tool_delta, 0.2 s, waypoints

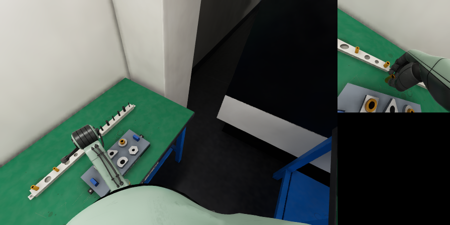R -393 708 358, -1 100 0, -70 -1 72, 10, tips 20 42 148, 31 71 150, 8 70 150, -13 50 69. Base. Camera 819, 0 77 63, 100 0 0

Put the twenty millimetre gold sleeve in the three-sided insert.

R465465496501499510490t501514496i498492498m500493497r500501499 B500500500
